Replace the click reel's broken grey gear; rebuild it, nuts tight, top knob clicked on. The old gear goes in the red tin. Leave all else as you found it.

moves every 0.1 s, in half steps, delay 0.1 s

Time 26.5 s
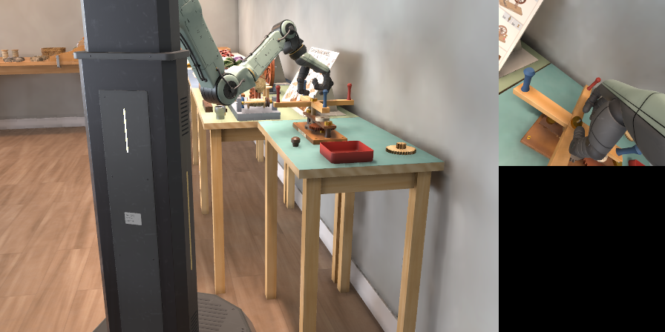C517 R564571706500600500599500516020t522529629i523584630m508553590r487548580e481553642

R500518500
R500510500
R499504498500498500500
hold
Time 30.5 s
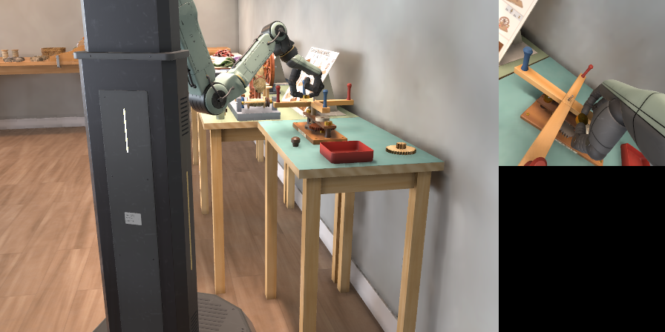C517 R553571690501600501599499516009t523536628i524575630m508554575r486552568e469560629

R468544455
R468560453
R464568448
R464572446
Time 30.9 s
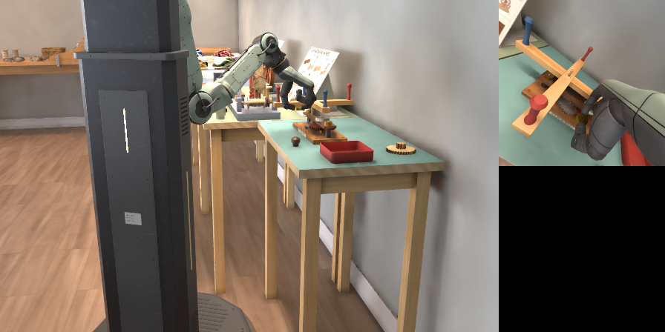C517 R547580681500600500599500516009t523536628i524575630m508554575r486552568e461563621

R465568452
R469562459
R480550473
R489538484
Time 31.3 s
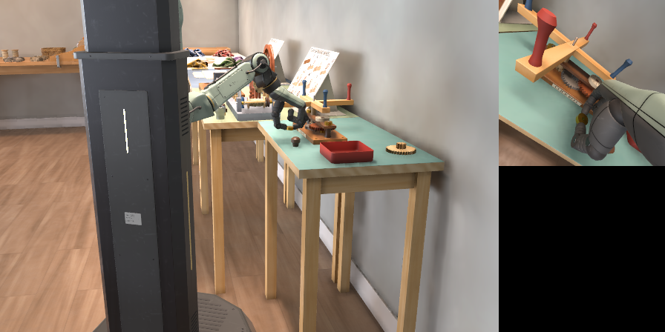C517 R539595670500600500599500516009t523536628i524575630m508554575r486552568e447565608

R496528495
R499520498
hold
R500502500
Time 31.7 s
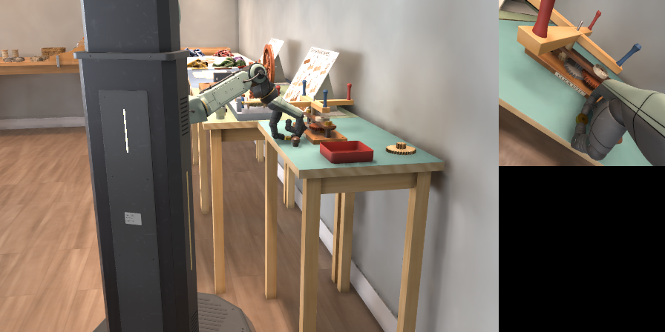C517 R538602668500600500599500516009t523536628i524575630m508554575r486552568e444565606

hold
hold
Rt501505499i501493497
R500498500t500502500i500498499
Rt500499500i500501500
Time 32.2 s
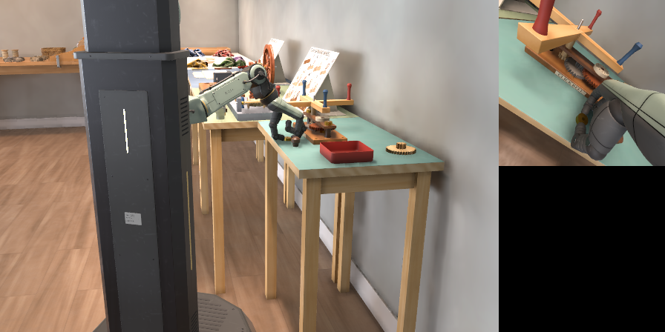C517 R538602668500600500599500516010t523536629i524575630m508554575r486552568e444565606

R500498500
Rt500499499
R500498500i500501500
R500494500t500497500i500503500
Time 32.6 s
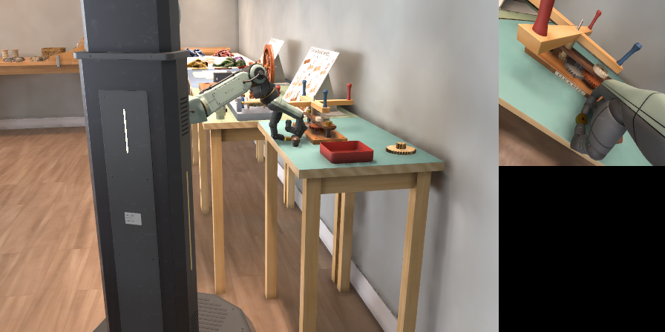C517 R538601668500600500599500516012t523534628i524577631m508554575r486552568e444565606

R500490500t500493501i499508500m500499504r500499503
R500486500t500494500m500498508r501498507
R500482500t499497500i499504500m500499510r501497508
R500472500t499500500i499500500m500499508r500498507
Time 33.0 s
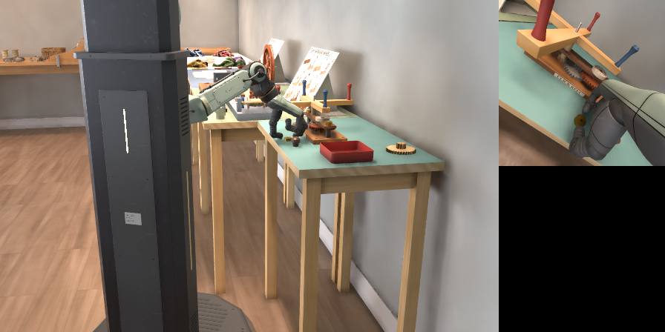C517 R538599668500600500599500516021t523528629i523584631m508553579r486550571e444565606

R500464500m500500506r500499505
R500454500
R500448500m500501502
R500456500
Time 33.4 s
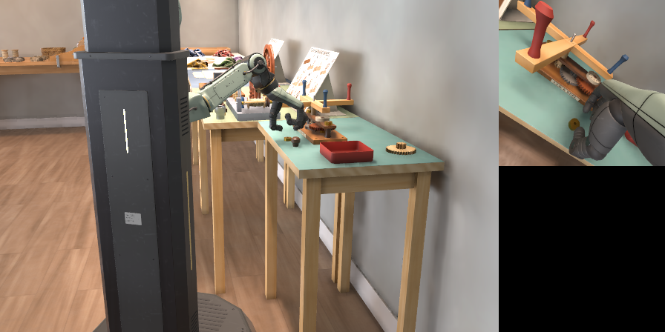C517 R538590668500600500599500516021t522528629i522584631m508552589r487548579e447565608

R500472500
R500486500
hold
hold
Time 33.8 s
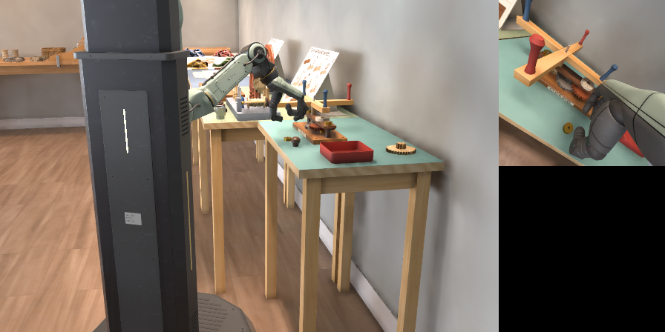C517 R538585668500600500599500516021t522528629i522584631m508553589r487548579e448565609

hold
Rt500500501i500502502m500500501
Rt501494510i500510512m499501514
Rt501479519i501525519m498517541
Rt499467518i505534515m499543555
Rt499467508i507524506m501568542
